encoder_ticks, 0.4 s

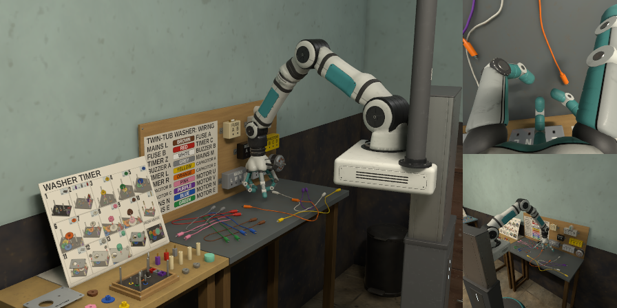R joints 23 54 89 -4 40 -33, 581 -231 64, -7 -2 -100, 97 23 -7, 39, tips 0 -27 133, 113 -37 129, 16 22 133, -16 22 133, -113 -36 129. Torso joints 794. Base. Camera -268 1811 721, 42 -88 -22, -90 -43 0
2309,2664,3063,2004,2499,1671,39,0,-27,133,113,-37,129,16,22,133,-16,22,133,-113,-36,129,794,0,0,2048

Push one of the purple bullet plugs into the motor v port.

2257,2668,3087,1999,2467,1632,39,0,-27,132,113,-37,129,16,22,133,-17,22,132,-113,-36,129,794,0,0,2048
